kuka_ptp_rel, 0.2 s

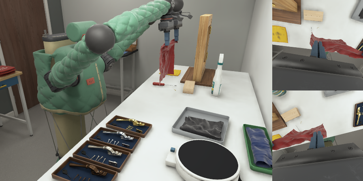R joints 123 20 -84 96 -62 102 -100, 637 82 358, 9 0 -100, 0 -100 0, 2. L joints 149 49 -118 106 126 -96 50, 637 270 358, 9 0 -100, -1 -100 0, 2. Torso joints 458. Base. Camera 1004 -1059 558, -41 83 -39, 90 45 0

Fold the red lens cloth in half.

R: PTP_REL {A1 -0.23, A2 2.29, A3 -0.49, A4 0.29, A5 -1.64, A6 0.55, A7 -2.36}
R: GRIP(2.4)
L: PTP_REL {A1 -1.04, A2 -2.86, A3 0.43, A4 -1.03, A5 -0.66, A6 2.21, A7 1.06}
L: GRIP(5.7)
